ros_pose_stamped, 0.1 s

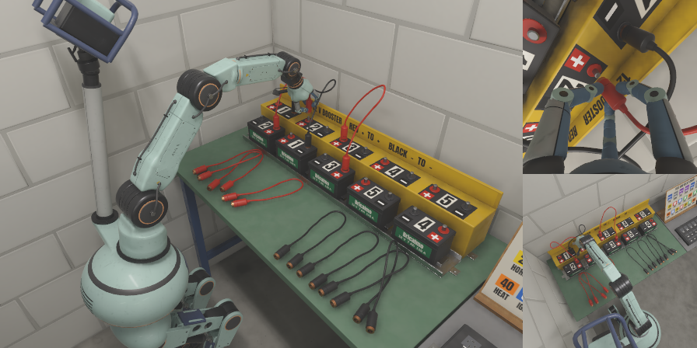R 698 66 206, 53 13 -84, 82 18 54, 22, tips 0 -19 146, 17 9 145, -16 9 145. Base. Camera -265 -962 949, 46 65 -61, 79 -61 -5
pose: {position: {x: 0.6977, y: 0.0665, z: 0.2065}, orientation: {x: 0.601, y: 0.747, z: 0.224, w: 0.174}}
gripper: {position: 0.0217}
thumb: {thumb_x: 0.0000, thumb_y: -0.0190, thumb_z: 0.1456}
index: {index_x: 0.0173, index_y: 0.0086, index_z: 0.1451}
middle: {middle_x: -0.0160, middle_y: 0.0088, middle_z: 0.1453}
base: {forward: 0.0000, left: 0.0000, turn_left: 0.000}

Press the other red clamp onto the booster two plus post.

pose: {position: {x: 0.6974, y: 0.0665, z: 0.2069}, orientation: {x: 0.601, y: 0.747, z: 0.224, w: 0.174}}
gripper: {position: 0.0071}
thumb: {thumb_x: 0.0000, thumb_y: 0.0014, thumb_z: 0.1348}
index: {index_x: -0.0079, index_y: -0.0051, index_z: 0.1292}
middle: {middle_x: 0.0079, middle_y: -0.0060, middle_z: 0.1285}
base: {forward: -0.0002, left: -0.0001, turn_left: 0.000}
